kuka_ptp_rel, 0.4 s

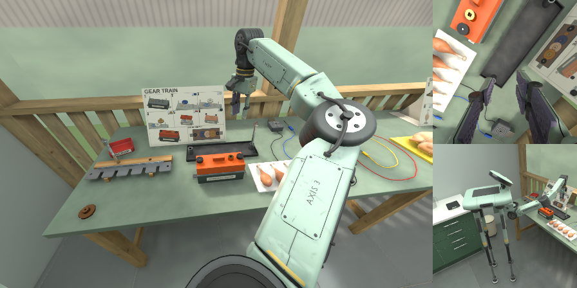R joints 28 115 -81 67 -69 106 -104, 797 99 1029, 1 1 -100, 52 85 1, 38. Torso joints 580. Base. Head 18 40. Camera 237 26 1319, 73 23 -64, 30 -95 0

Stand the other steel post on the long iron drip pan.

PTP_REL {A1 -5.95, A2 1.05, A3 0.24, A4 6.30, A5 2.64, A6 -1.50, A7 14.38}
GRIP(38.8)
